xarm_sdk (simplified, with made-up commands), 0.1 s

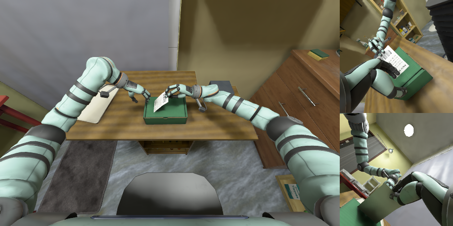R 499 11 922, -3 88 -47, -2 46 89, 0, tips 12 35 103, 18 41 105, 2 42 104. L 498 138 888, 0 -4 -100, -4 100 -4, 36, tips 13 -15 104, 18 -64 105, 4 -63 105. Base. Head 0 48. Camera 157 1 1318, 53 0 -85, 0 -100 0
right.set_servo_cartesian([499.2, 10.5, 922.1, 117.7, 0.1, -177.9])
right.set_gripper_position(0)
right.move_thumb(12.2, 34.6, 103.0)
right.move_index(17.8, 41.3, 105.0)
right.move_middle(1.5, 41.9, 104.1)
left.set_servo_cartesian([497.7, 137.5, 888.1, -177.9, 0.0, -177.5])
left.set_gripper_position(375)
left.move_thumb(12.9, -15.4, 104.0)
left.move_index(17.6, -63.7, 105.4)
left.move_middle(3.6, -63.4, 105.1)
base.move(0.0, 0.0, 0.0)
head.move(-0.1, 48.0)

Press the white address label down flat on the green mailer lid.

right.set_servo_cartesian([499.4, -6.3, 904.5, 117.8, 0.2, -178.0])
right.set_gripper_position(1)
right.move_thumb(13.2, 54.7, 93.0)
right.move_index(15.4, 23.5, 95.2)
right.move_middle(3.7, 33.8, 99.1)
left.set_servo_cartesian([495.8, 117.7, 886.5, -177.9, 0.1, -177.5])
left.set_gripper_position(381)
left.move_thumb(12.9, -14.7, 104.1)
left.move_index(17.6, -63.9, 105.5)
left.move_middle(3.6, -64.2, 104.8)
base.move(0.0, -0.1, 0.0)
